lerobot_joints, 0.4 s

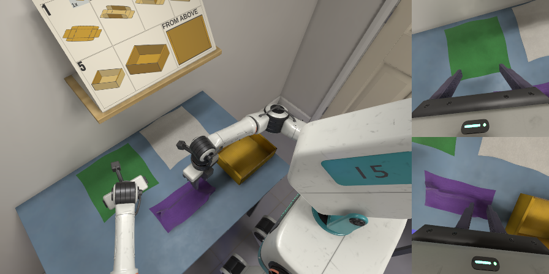R joints 82 2 -78 82 -101 99 79, 442 60 67, 2 1 -100, -1 -100 -1, 39. L joints 76 52 -71 94 -111 75 29, 608 277 86, 45 -8 -89, -20 -98 -1, 113. Torso joints 291. Base. Camera 183 332 969, 36 -41 -84, -73 -69 2
{"right_j1.pos": 82.1, "right_j2.pos": 1.6, "right_j3.pos": -78.4, "right_j4.pos": 81.7, "right_j5.pos": -100.5, "right_j6.pos": 98.9, "right_j7.pos": 78.8, "right_grip.pos": 30, "left_j1.pos": 76.3, "left_j2.pos": 52.0, "left_j3.pos": -70.8, "left_j4.pos": 93.8, "left_j5.pos": -111.3, "left_j6.pos": 75.0, "left_j7.pos": 29.2, "left_grip.pos": 88, "t1.pos": 291.5, "forward.pos": 0.0, "left.pos": 0.0, "turn_left.pos": 0.0}

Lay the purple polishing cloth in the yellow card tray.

{"right_j1.pos": 82.0, "right_j2.pos": 0.7, "right_j3.pos": -78.2, "right_j4.pos": 80.2, "right_j5.pos": -99.9, "right_j6.pos": 100.0, "right_j7.pos": 83.5, "right_grip.pos": 30, "left_j1.pos": 76.4, "left_j2.pos": 50.7, "left_j3.pos": -71.0, "left_j4.pos": 92.8, "left_j5.pos": -114.0, "left_j6.pos": 75.6, "left_j7.pos": 34.7, "left_grip.pos": 88, "t1.pos": 291.5, "forward.pos": -0.2, "left.pos": 0.0, "turn_left.pos": 0.0}
